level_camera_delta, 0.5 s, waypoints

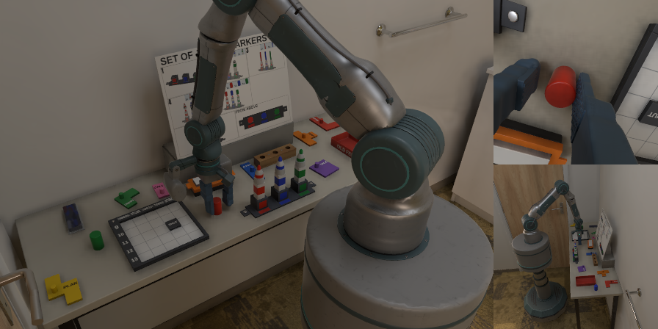R -112 762 896, 0 100 0, -84 0 -54, 40. Base. Camera 784, -1 57 82, 100 2 0

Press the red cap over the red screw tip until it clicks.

R500495500500500500476 B500500500
